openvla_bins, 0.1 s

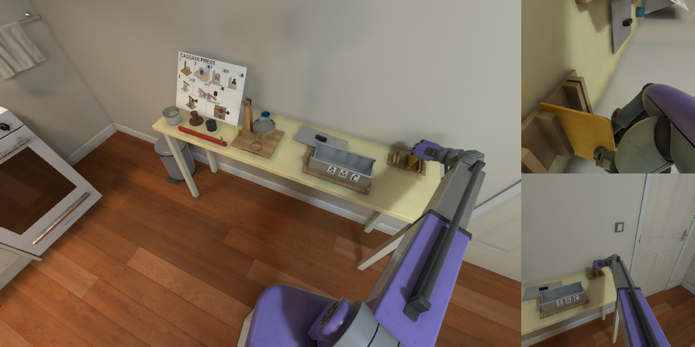R 706 -92 991, 35 -11 93, -88 -38 28, 0, tips 15 41 121, 24 54 121, 7 54 123, -9 30 73, -17 31 64. Base. Head 16 53. Camera 818, 0 -60 -80

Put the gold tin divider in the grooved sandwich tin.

128 125 125 128 128 128 0 128 128 128 128 128 128 128 128 128 128 128 126 128 127 127 128 128 128 128 128
